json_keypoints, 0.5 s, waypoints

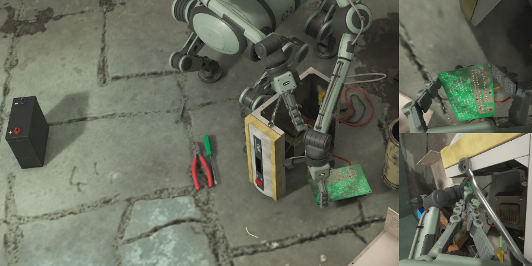R 375 397 267, 19 56 -81, -46 -67 -58, 5. L 397 484 42, -3 2 -100, -63 -78 0, 111. Camera 1375 1085 1668, -44 -49 -76, -65 75 -11
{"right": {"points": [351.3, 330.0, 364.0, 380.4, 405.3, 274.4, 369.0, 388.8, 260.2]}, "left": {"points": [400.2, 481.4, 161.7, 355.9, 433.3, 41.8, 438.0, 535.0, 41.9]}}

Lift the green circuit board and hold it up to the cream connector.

{"right": {"points": [353.7, 329.2, 362.7, 381.1, 403.7, 272.3, 370.1, 391.4, 261.0]}, "left": {"points": [391.0, 488.1, 200.5, 356.5, 439.7, 79.9, 436.6, 531.0, 81.4]}}
